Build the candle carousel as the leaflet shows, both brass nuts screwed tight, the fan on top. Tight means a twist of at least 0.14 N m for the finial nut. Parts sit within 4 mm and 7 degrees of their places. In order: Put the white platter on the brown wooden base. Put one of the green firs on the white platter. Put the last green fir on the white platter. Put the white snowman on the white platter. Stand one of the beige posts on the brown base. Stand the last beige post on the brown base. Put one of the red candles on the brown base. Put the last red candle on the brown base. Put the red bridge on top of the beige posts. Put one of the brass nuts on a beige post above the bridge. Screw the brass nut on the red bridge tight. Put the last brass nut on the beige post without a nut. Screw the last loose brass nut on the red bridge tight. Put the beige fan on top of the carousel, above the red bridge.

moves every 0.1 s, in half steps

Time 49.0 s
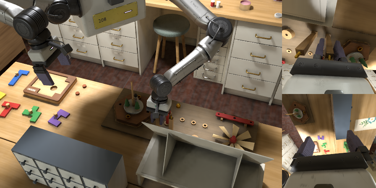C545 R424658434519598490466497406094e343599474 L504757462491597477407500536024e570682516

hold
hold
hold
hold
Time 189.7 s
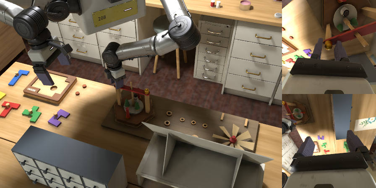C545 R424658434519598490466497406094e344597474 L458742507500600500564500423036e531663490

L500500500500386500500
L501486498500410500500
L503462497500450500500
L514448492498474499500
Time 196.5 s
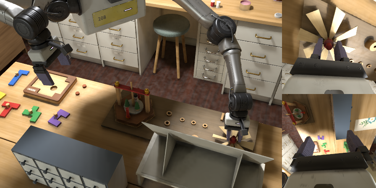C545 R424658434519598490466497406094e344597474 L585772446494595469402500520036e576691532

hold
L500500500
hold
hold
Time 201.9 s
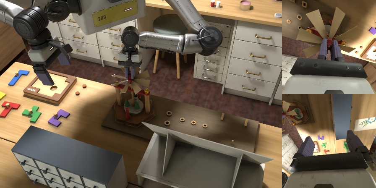C545 R424658434519598490466497406094e344597474 L475725500493595470402499519015e559691515

L500508500
L500512500
L500516500
L502518501
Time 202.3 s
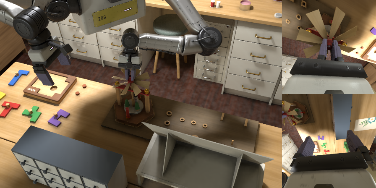C545 R424658434519598490466497406094e344597474 L475727499493595470402499519015e559693516

L502516501
L500510500
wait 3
L500502500500500500535
hold
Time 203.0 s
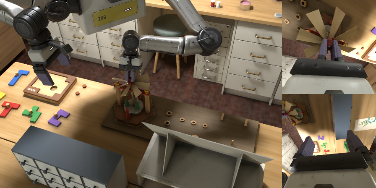C545 R424658434519598490466497406094e344597474 L475729500493595470402499519015e560694517

hold
hold
hold
hold
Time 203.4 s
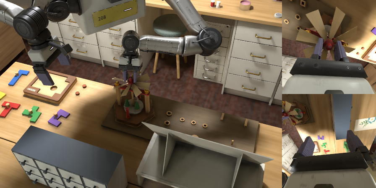C545 R424658434519598490466497406094e344597474 L475730500493595470402499519039e560694517

hold
hold
L503486503
L505464508
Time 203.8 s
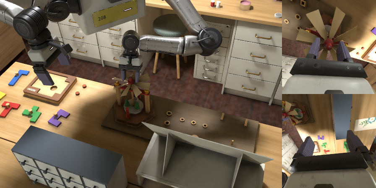C545 R424658434519598490466497406094e344597474 L475729500493595470402499519050e560694517

L515448499
L530446477
L546448457
L551452449
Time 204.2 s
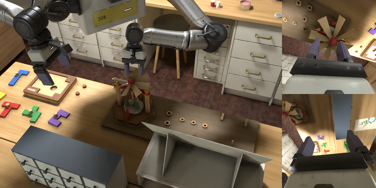C545 R424658434519598490466497406094e344597474 L481718496493595470402499519050e565686516

L551454444
L551456444e541448511
L540466455
L521482478
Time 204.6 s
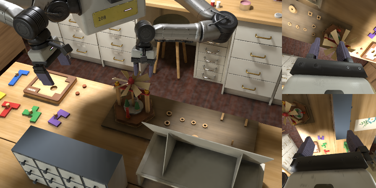C545 R424658434519598490466497406094e343597474 L492709485493595470402499519050e573676518

hold
hold
hold
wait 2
L497502501
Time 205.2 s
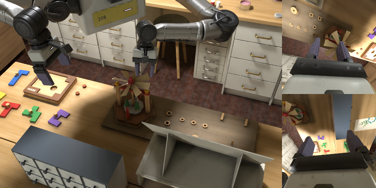C545 R424658434519598490466497406094e344597474 L492708484493595470402499519050e574676518

hold
hold
hold
hold
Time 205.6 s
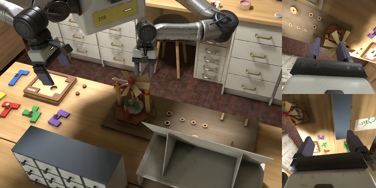C545 R424658434519598490466497406094e344597474 L492708485493595470402499519050e573676518

hold
hold
hold
hold
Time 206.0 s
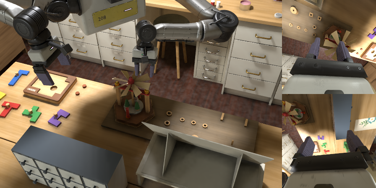C545 R424658434519598490466497406094e344597474 L492708485493595470402499519050e573676518

done
